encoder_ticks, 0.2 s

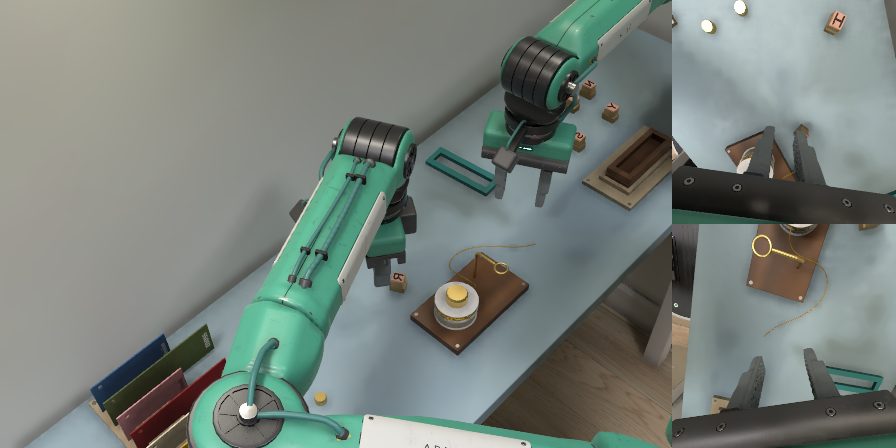R joints 95 41 -89 125 -85 91 157, 449 -129 897, 1 1 -100, 96 29 1, 44. L joints 98 31 -94 106 96 -89 120, 538 85 897, 1 1 -100, 70 -71 0, 22. Torso joints 508. Camera 131 640 1785, 42 -50 -76, -81 -58 -7
3127,2515,1038,3468,1080,3079,3835,44,3165,2396,979,3260,3141,1041,3413,22,508

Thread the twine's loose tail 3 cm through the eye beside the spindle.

3130,2612,1035,3491,1081,3085,3762,44,3165,2322,982,3252,3146,1047,3462,22,509
